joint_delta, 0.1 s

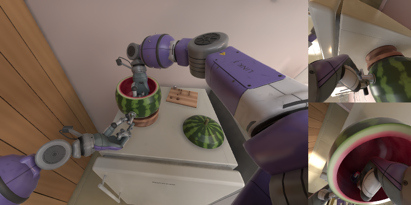R joints 125 32 -112 56 130 -103 68, 499 -176 134, -74 58 -34, 12 -38 -92, 0, tips 21 44 80, 17 47 124, 6 44 74, -10 40 66. L joints 91 38 -88 110 108 -22 150, 443 -117 108, 19 -95 24, 22 28 94, 7, tips 29 -30 124, 16 -60 125, 7 -45 62, -10 -43 56. Torso joints 413. Base. Head -33 41. Camera 163 -47 452, 63 -41 -66, -55 -84 0

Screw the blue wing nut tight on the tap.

R500496502500503502502500t500500500i501491497m500500500r500500500 L504496496499496496502493t487487497i502512495m500500500r500500500 B500500500
